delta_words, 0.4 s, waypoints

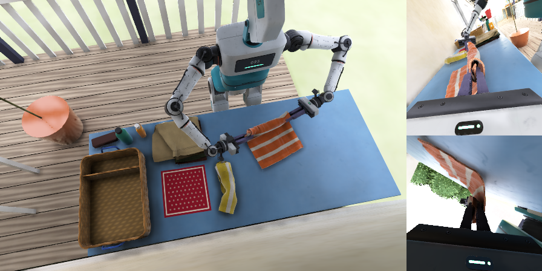R 235 1203 478, 88 22 42, -47 34 82, 11. L 455 1204 583, -88 22 -42, -34 33 88, 12. Base. Camera 1296, -3 93 37, 100 3 0

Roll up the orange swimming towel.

R left 1 near 1 tipaway 31 cw 8 tipleft 15 close 2 L right 1 away 1 tipaway 31 ccw 8 tipleft 15 close 2 B500500500
